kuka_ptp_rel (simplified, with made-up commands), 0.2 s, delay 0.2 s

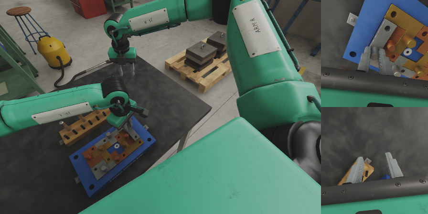R joints 110 29 -119 87 -71 72 80, 660 -168 148, 1 1 -100, -50 -87 -1, 45. L joints 83 11 -94 109 -99 88 -51, 433 -63 69, 1 1 -100, -50 87 0, 17. Torso joints 649. Base. Camera 121 -39 572, 52 -31 -79, -50 -86 0

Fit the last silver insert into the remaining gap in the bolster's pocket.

L: PTP_REL {A1 -0.19, A2 0.01, A3 -0.21, A4 -0.04, A5 -0.26, A6 -0.17, A7 -0.01}
L: GRIP(0.4)
